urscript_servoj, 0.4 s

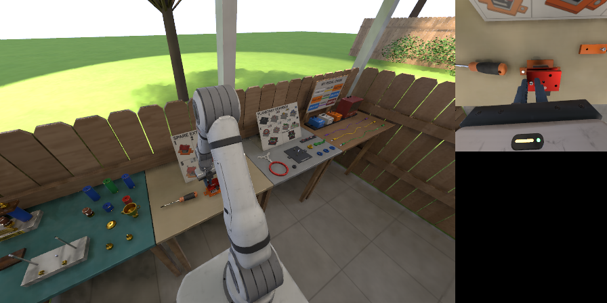R joints 6 33 118 0 30 170, 517 -46 87, -1 0 -100, 6 -100 0, 14. Torso joints 507. Base. Camera -2 110 768, 67 -36 -65, -47 -88 0
servoj([0.1016, 0.5682, 2.0617, 0.0048, 0.5192, 2.9725])
rq_move(223)
set_torso([0.507])
set_base([0.000, 0.000, 0.0000])

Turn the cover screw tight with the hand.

servoj([0.0992, 0.5687, 2.0608, -0.0053, 0.5196, 2.3778])
